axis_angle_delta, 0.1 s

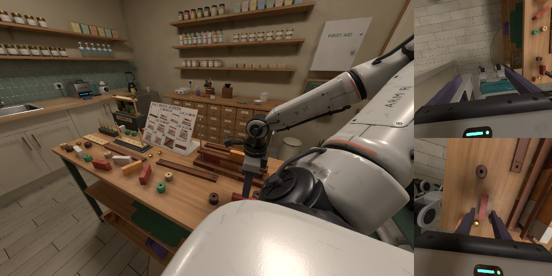R 145 -477 104, 0 0 -100, 11 -99 1, 47. L 363 85 492, 0 0 -100, 0 -100 0, 128. Base. Head -63 29. Camera 111 -81 523, 40 -78 -48, -89 -45 0

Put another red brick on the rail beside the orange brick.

right position: 0.0 0.0 0.0; rotation: 0.98 0.07 -0.20 0.4
left position: 0.0 0.0 0.0
base: 0.0 0.0 0.0
